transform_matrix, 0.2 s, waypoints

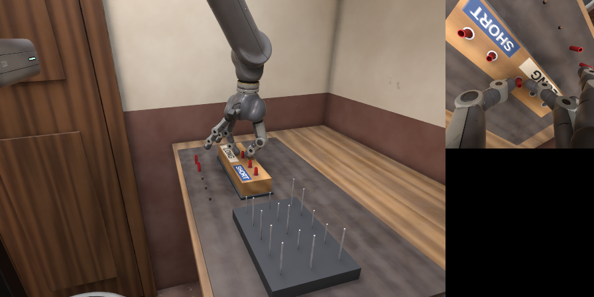R 641 89 81, -6 6 -100, -69 72 9, 15, tips 0 -19 174, 30 105 172, 0 19 178, -30 105 172. Camera 399 -584 397, 24 89 -40, 96 -27 -3
matrix: -0.726 -0.685 -0.060 0.641 -0.688 0.723 0.063 0.089 0.000 0.087 -0.996 0.081; gripper: 0.015; thumb: 0.000 -0.019 0.174; index: 0.030 0.105 0.172; middle: 0.000 0.019 0.178; ring: -0.030 0.105 0.172

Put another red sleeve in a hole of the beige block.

matrix: -0.726 -0.685 -0.061 0.641 -0.688 0.723 0.063 0.089 0.001 0.088 -0.996 0.081; gripper: 0.024; thumb: 0.000 -0.027 0.176; index: 0.030 0.119 0.162; middle: 0.000 0.020 0.177; ring: -0.030 0.120 0.161
